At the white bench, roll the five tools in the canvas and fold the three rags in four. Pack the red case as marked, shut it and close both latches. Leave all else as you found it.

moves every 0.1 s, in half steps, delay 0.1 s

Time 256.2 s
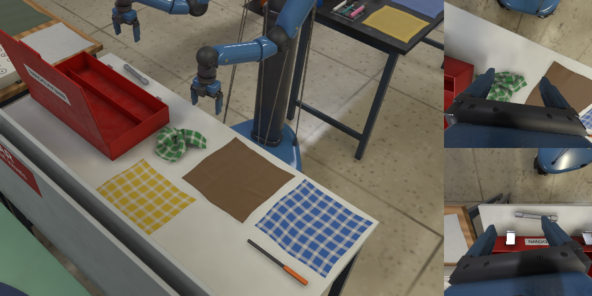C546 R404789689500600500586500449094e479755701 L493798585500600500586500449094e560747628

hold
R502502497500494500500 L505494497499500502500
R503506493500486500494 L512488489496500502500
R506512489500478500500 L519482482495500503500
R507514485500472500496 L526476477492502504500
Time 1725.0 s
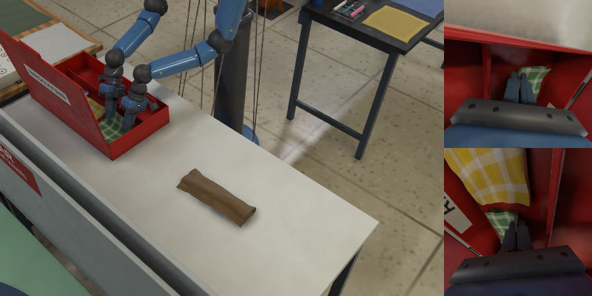C546 R396821594489584447560548564007e437753695 L415821577468588464441452435008e505753631

hold
hold
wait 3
R505490504 L503490505
R508480509500500503500 L508480509499502502500
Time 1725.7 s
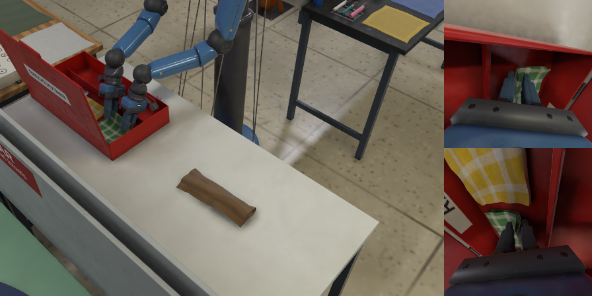C546 R396821594489584448560548564019e437753695 L415821577468588465441452435019e505753630

R513472513499500504500 L512472514498502503500
R516466515498498503500 L515468517496500502500
R516466518496498505500 L516466518495500503500
R518468519495500503503 L516468518496500505503
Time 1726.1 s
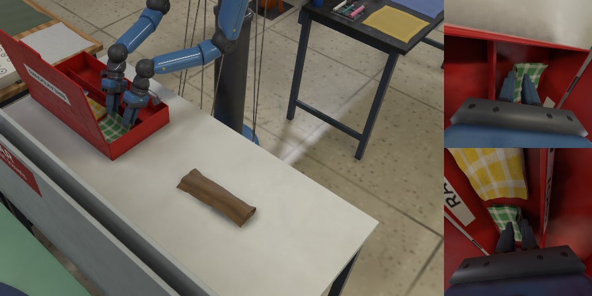C546 R399815596487584447558550564019e440754699 L417815580466587463441450436019e510754633

R516468515496500502500 L515468517498500503500
R513466513499500502500 L513466513
R511464512 L511464512499500502500
R510464510500500500505 L510462510
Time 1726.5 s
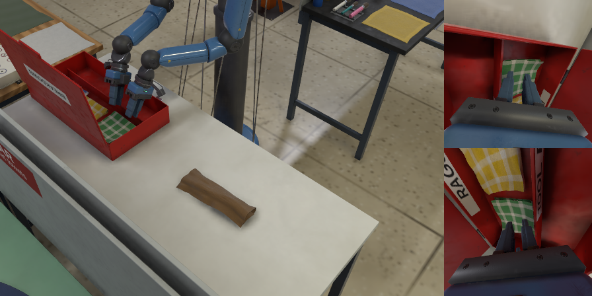C546 R402807600485582445557553563019e443755706 L420808584464585461442447438022e516755636

R508462509 L508462509
R508462509 L508462509500500500503
R510462510 L510462510
R511462512 L510464510
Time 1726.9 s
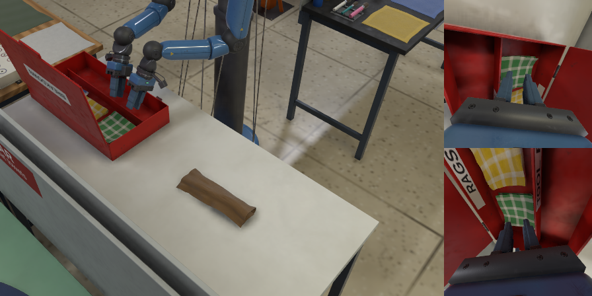C546 R404799602485582445557553563024e444755708 L422799586464585461443447438025e518755637

R511464512 L510464513
R511464512500500500504 L512464514500500500503
R511462512 L511462512
R511464512500500500505 L511462512
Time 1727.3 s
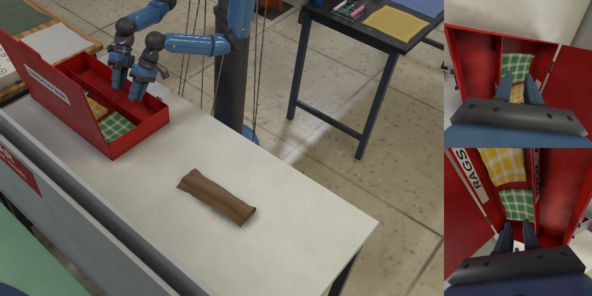C546 R407791605485582445557553563024e445755711 L425791589464585461443447438028e520755638

R511466512 L511466512
R510468510 L510470510
R508474509 L508476509
R507482508 L506482505501500498503
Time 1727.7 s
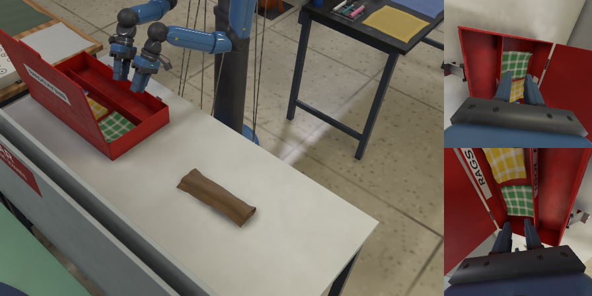C546 R409783607485582445557553563029e446755712 L427783591463584461443447438028e522755638

R503490502 L503490502
hold
hold
hold
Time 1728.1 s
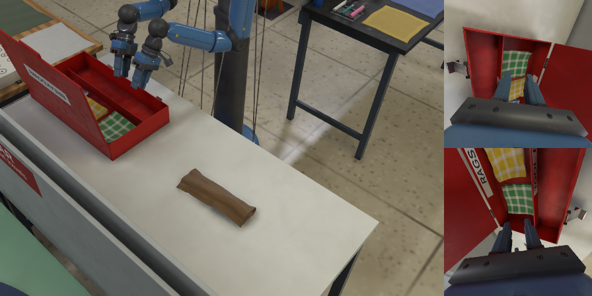C546 R410780608485582445557553563029e446755712 L428781592464585461442447438031e522755638

L500498500
hold
hold
L500500500
hold
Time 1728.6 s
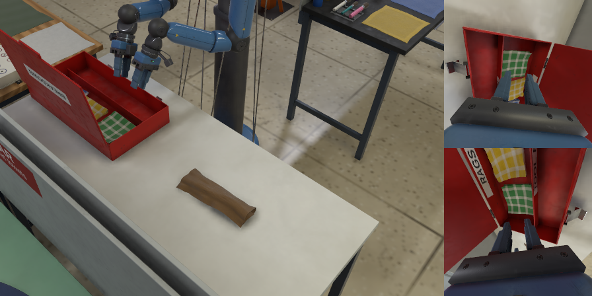C546 R410780608485582445557553563029e446755712 L428780592464585461442447438031e521755638

B500501500
B500505500
B500512500
B500518500
B500524500
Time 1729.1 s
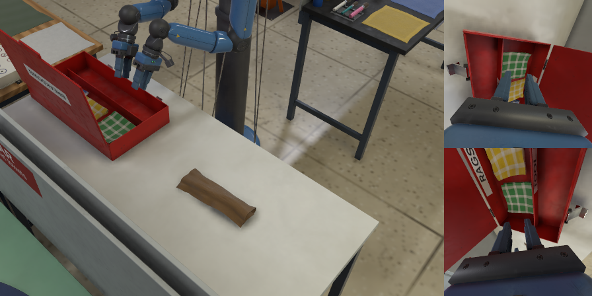C546 R412780607485582444557553563029e447755711 L430780590464585461442447438031e523755637

B500530501
B500535501
B500539500
B500543500
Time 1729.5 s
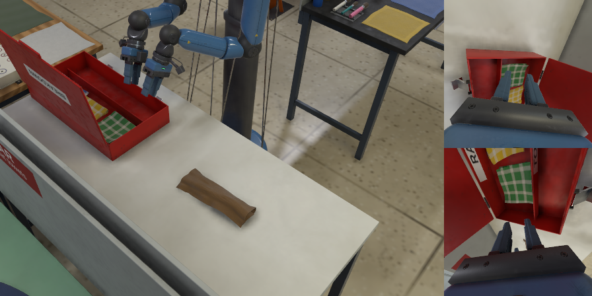C546 R423780596485582445557553563029e457755702 L441780580464585461442447438031e533755628

B500547500
B500550500
B499553501
B499555501
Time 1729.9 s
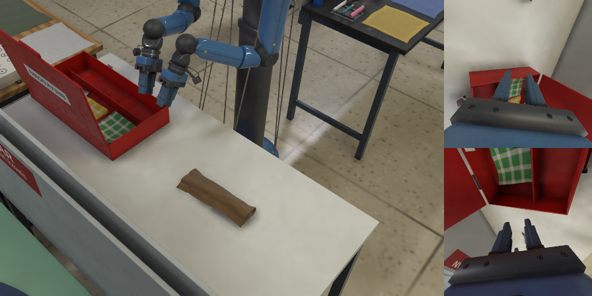C546 R438780582485582445557553563029e472755688 L457780566464585461442447438031e548755614

B500557500
B500559500
B500559501
R500500500 B500558501
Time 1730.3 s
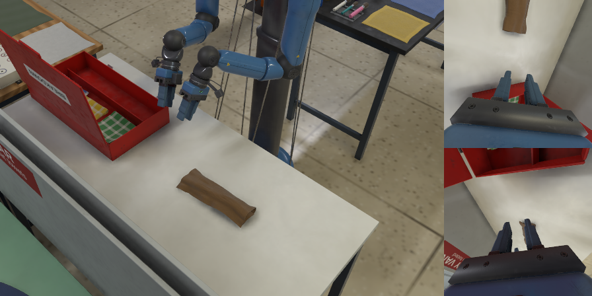C546 R458780564485582445557553563029e491755671 L476780548464585461443447437031e567755597

B500558500
B500557500
B500555501
B500552501
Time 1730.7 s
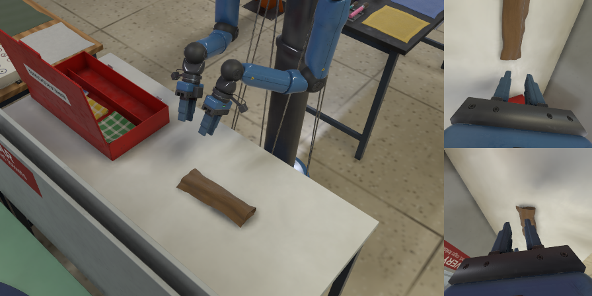C546 R477780547485582445557553563029e510755653 L496780531464585461443447437031e587755579

B500549500
B500545500
B500542501
B500537501
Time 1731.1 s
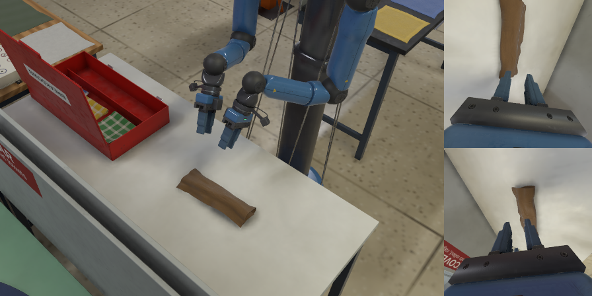C546 R494780532485582445557553563029e527755638 L512781516464585461443447437031e603755565

B499532500
B499526500
B500521500
B501516500
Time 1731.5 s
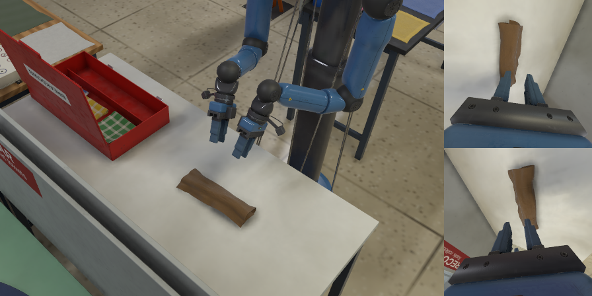C546 R504780523485582445556553563029e538755628 L522781507464585461443447437031e614755555

B500510500
hold
hold
hold
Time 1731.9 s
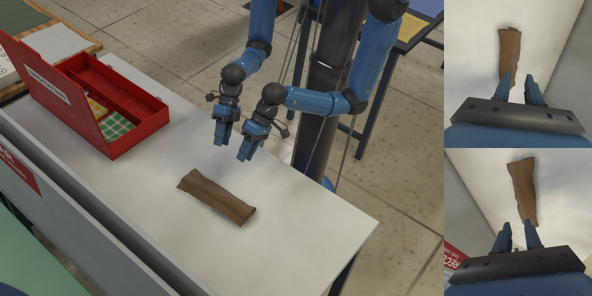C546 R507780520485582445556553563029e541755625 L525781504464585461443447437031e618755552

hold
hold
hold
R490510500504500495508 L506510487506502499506
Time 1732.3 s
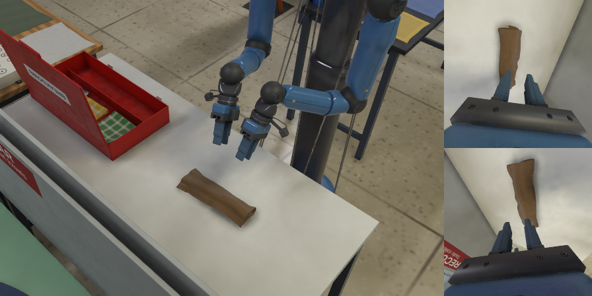C546 R506780521486582444557553563029e541755625 L524780505464585461443447437031e617755552

R475520503506500492520 L510520475512502497518
R462528506510500490500 L512528466517504495500
R457534506513500487529 L514534460519504495525
R454536507512500484500 L517534457519504495500
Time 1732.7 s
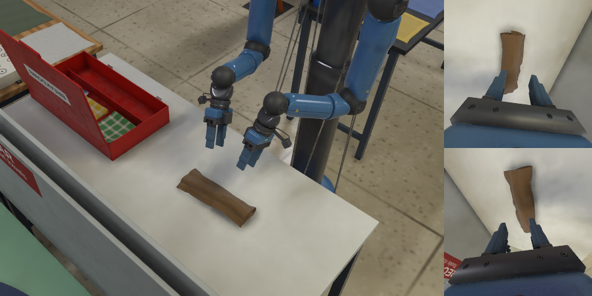C546 R500785522491586450560545566053e540755622 L527786499466589471440455434055e616755551

R455534505512500484512 L517536457521506493510
R457534506514500486500 L518536458522504495500
R458536508514500486506 L518536458521504496507
R460540509511500486500 L518538461521504496500
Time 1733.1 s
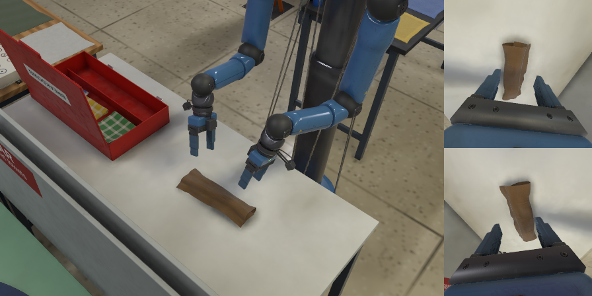C546 R490794523502591459564531570077e534754614 L531794489468594487436469429077e611755546

R464542510511500486507 L517540465524502496507
R467542509512500484500 L517542465524502496500
R465540508512500484506 L517542465522502497506
R467538507511498486500 L518540468522502497500
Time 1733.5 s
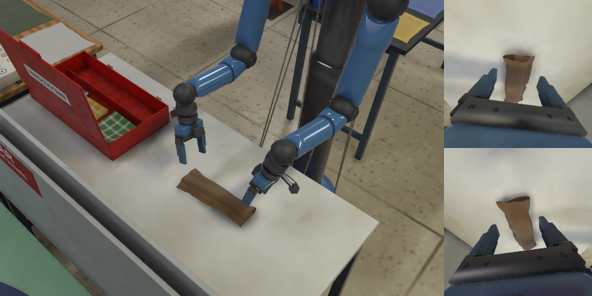C546 R482803525513593467567516573090e526752607 L535803481471596505434484427090e606753538

R471536508510498488503 L515534471520502498503
R477528507509500489500 L512526476517502498500
R482520506506500492500 L509520482511500499500
R489510504 L507510491506500499500
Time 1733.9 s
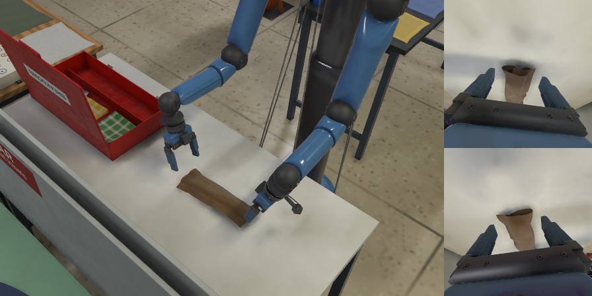C546 R476810526523594474567504574093e518749600 L537810475472594520433496426094e602750528

hold
hold
hold
L500500500
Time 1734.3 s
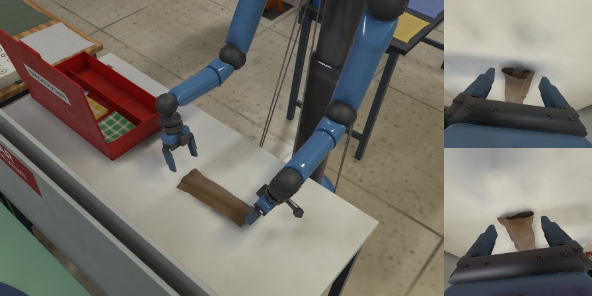C546 R475811527523594474567503574093e516748599 L538811474472594521433497426094e601749526

hold
R501502498504500501500 L496502502497500498500
R504504495506500505500 L493504505495498493500
R507506495509498507500 L490506510493498489500
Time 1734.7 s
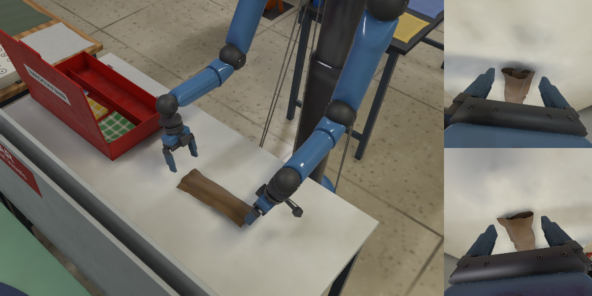C546 R475812526522595476567503574093e516748599 L538812475474594520433497426094e601749526

R508510493514498511500 L487510513491498485500
R509512492514498514500 L484512513488498483500
R509512492514498514500 L484510513488496483500
R507512491516498512500 L486512514488496486500
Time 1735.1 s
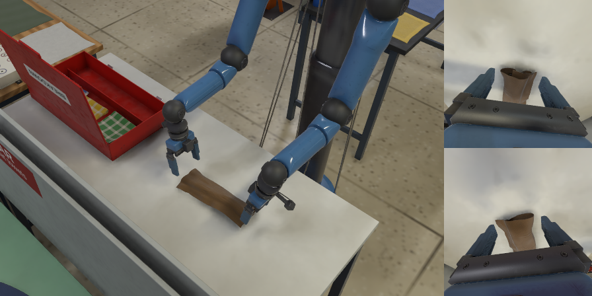C546 R477814525514598486566501575093e517747596 L535814477485598512434499425094e598749528

R507512491514498511500 L487514513488498486500
R509516492511498512500 L490516510490498487500
R509520492508498512500 L491520508492498488500
R508522493508498509500 L494522508492498491500
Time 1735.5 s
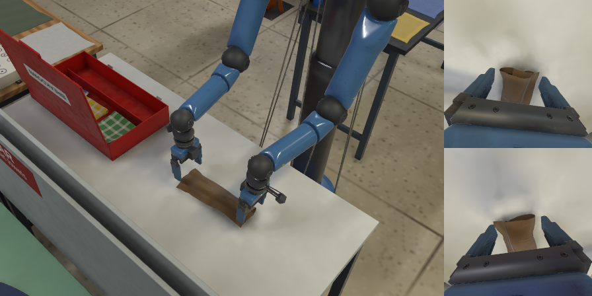C546 R479818523505600496565499576093e519746591 L532818480495600504436500423094e595748529

R508524496507498508500 L493522505493500492500
R505524497503500505500 L496524505497500495500
R504524498 L498524503
R501520498 L499522502
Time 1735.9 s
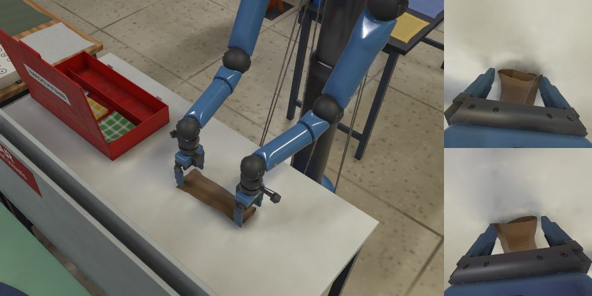C546 R480823522500600501564499577093e519745588 L531823481500600500436500423094e592747529

R500516500 L500516500
R500510500 L500510500
hold
hold
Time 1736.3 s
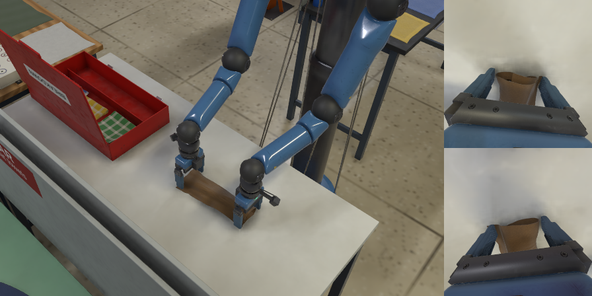C546 R480826521500600500564500577093e519744587 L531826481500600500436500423094e591747529

hold
hold
R500500500500500500492 L500500500500500500492
hold
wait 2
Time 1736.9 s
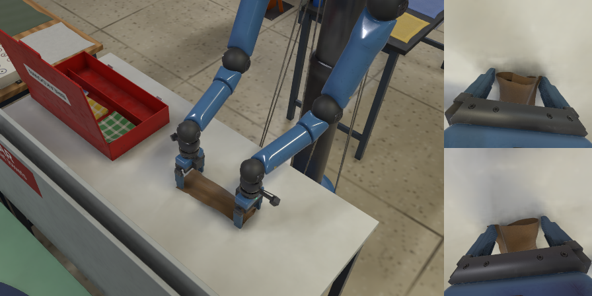C546 R480826522500600500564500577087e519744587 L531826481500600500436500423086e591747529

R502500501501500498490 L500500500500500500490
R502500501501500498490 L500500500500500500490
hold
hold
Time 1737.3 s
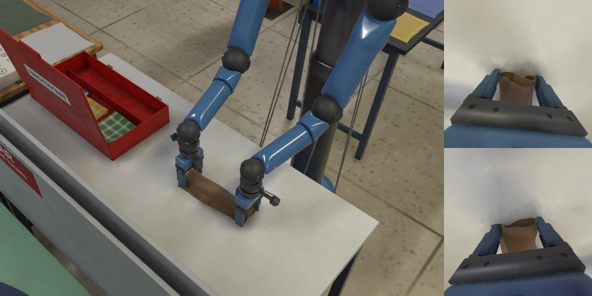C546 R480826522500600500564499577076e519744587 L531826481500600500436500423076e591747529

R500502500500500500492 L500498500500500500492
hold
L502500501
hold
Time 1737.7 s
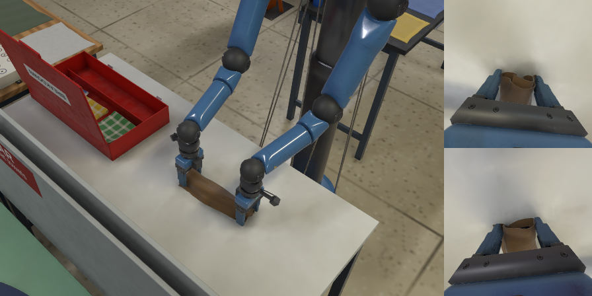C546 R480826521500600500564500577068e519744587 L531826481500600500436500423068e591747529

R500500500502500501491 L500500500500500500491
hold
hold
hold
R500500500501500498492 L500500500500500500492
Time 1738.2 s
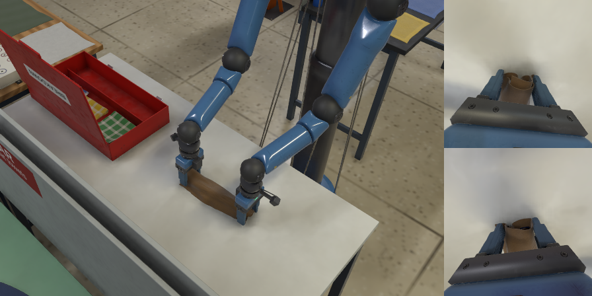C546 R480826521500600501564500577059e519744587 L531826481500600500436500423059e591747529

hold
hold
hold
R502502501500500500490 L499500502500500500491
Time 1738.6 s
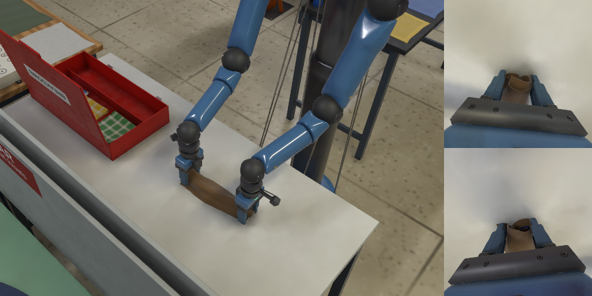C546 R480826521500600501564499577052e519744587 L531826481500600500436500423052e591747529

R502502501500500500490
R502500501500500500503
hold
R500502500500500500493 L500500500500500500491
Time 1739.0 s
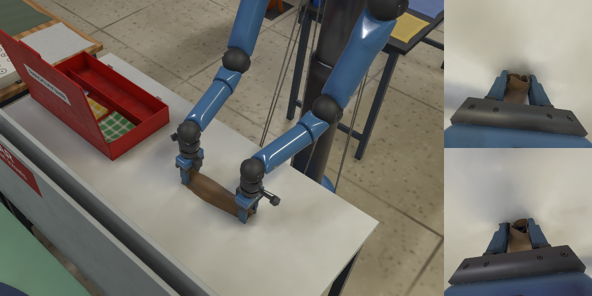C546 R480826522500600501564500577043e519744587 L531826481500600500436500423044e591747529

R500500500498500499490
R500500500500500497490
R500502500501500498490
hold
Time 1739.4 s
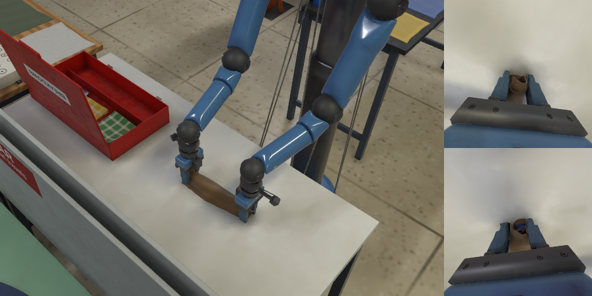C546 R480826522501600500564499576037e519744587 L531826481500600500436500423036e591747529

hold
R500500500 L500500500500500500503
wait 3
L500500500500500500503
L500500500500500500497
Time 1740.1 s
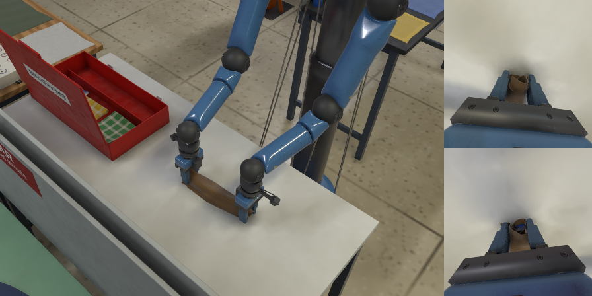C546 R480826521500600501564499577037e519744587 L531826481500600500436500423039e591747529

hold
R500500500500500500493 L500500500500500500490
hold
hold
hold
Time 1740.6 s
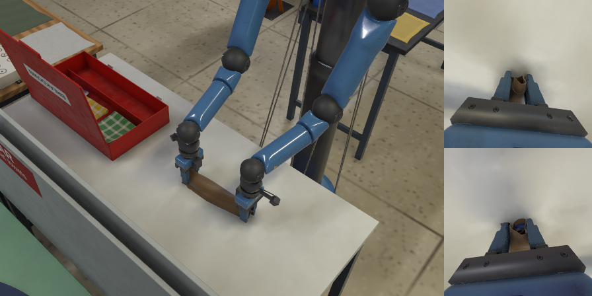C546 R480826521500600501564499577033e519744587 L531826481500600500436500423030e591747529

R500500500500500500490 L502500501500500500490
R500500500500500500490 L502500501500500500490
R500500500500500500493 L500500500500500500490
L500500500500500500490
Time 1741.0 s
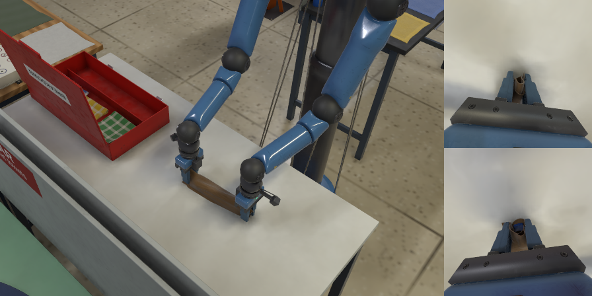C546 R480826521500600500564500577030e519744587 L531826481500600500436500423022e591747529

hold
R500500500500502500504
hold
hold
R500500500500500500490 L500500500500500500490
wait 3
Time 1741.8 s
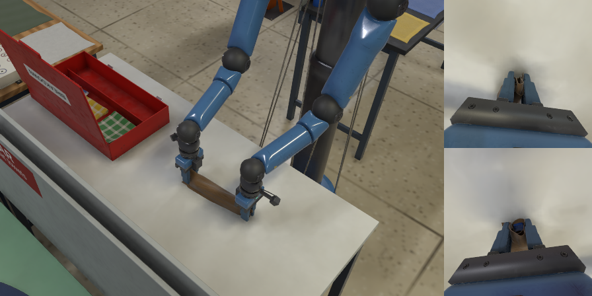C546 R480826521500600500564500577030e519744587 L531826481500600500436500423019e591747529

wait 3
R500496500 L500496500
R500492500 L500492500
R500490500 L500490500
R500488500 L500488500
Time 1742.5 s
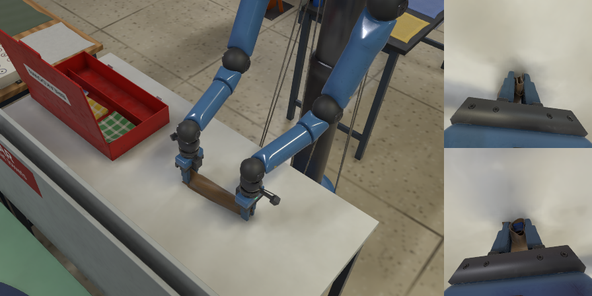C546 R480825521500600500564500577030e519744588 L531825481500600500436500423019e591747529

R500486500 L500488500
R500484500 L502486501
R502484501 L502486501
R500486500 L502486501
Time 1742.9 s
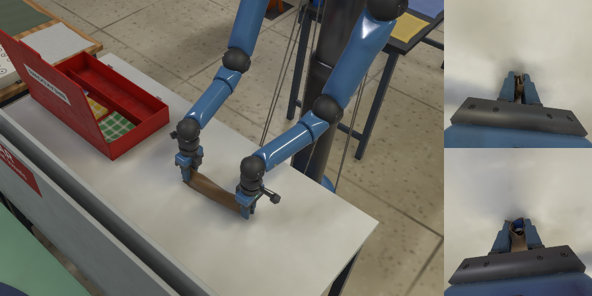C546 R480823521500600500564500577030e519744588 L531823481500600500436500423019e592747530

R500490500
R500490500
hold
hold
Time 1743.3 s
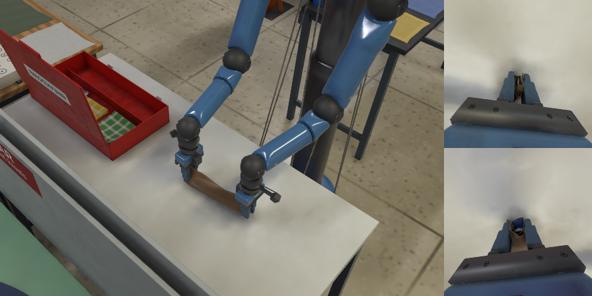C546 R480822521500600500564500577030e520745589 L531822481500600500436500423019e592747530

hold
hold
hold
hold
hold
R502496501
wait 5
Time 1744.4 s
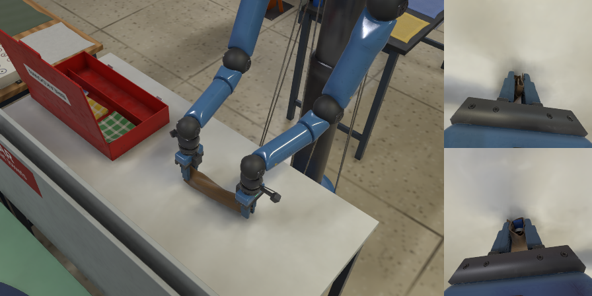C546 R480822521500600500564500577030e520745589 L531822481500600500436500423019e592747530

hold
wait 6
R502490501 L500492500
R502486501 L500486500
R502484501 L500482503
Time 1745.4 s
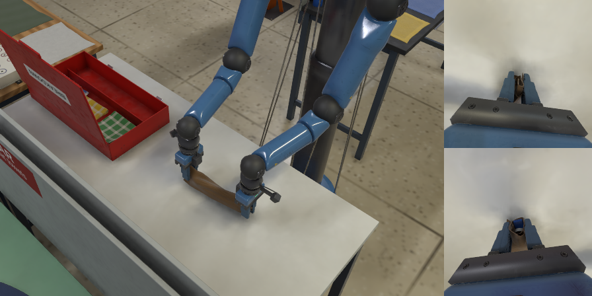C546 R480821521500600500564500577030e520745589 L531822481500600500436500423019e592747530

R502484501 L502482504
R502484501 L502484501
R502486501 L502486501
R502486501 L500486500
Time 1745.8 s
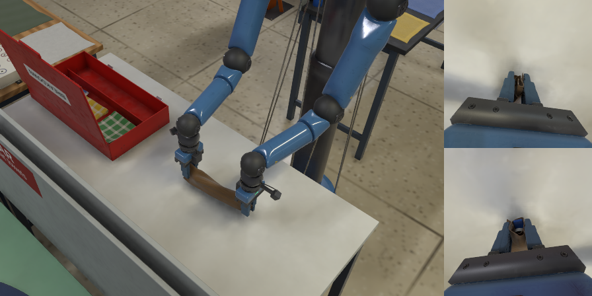C546 R480818521500600500564500577030e520745589 L531819481500600500436500423019e592748530

R500486500 L500486500
R502490501
L500494503
R502496501
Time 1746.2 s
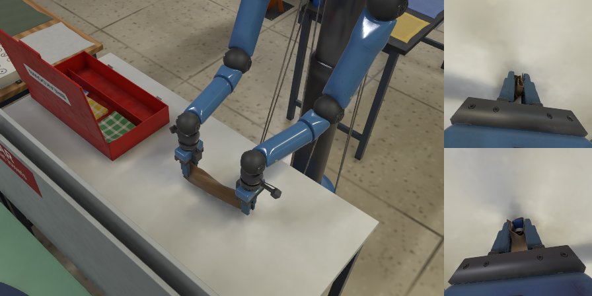C546 R480817521500600500564500577030e520745590 L530817480500600500436500423019e593748530

L502496501
L502496501
hold
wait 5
R503488502 L502490504
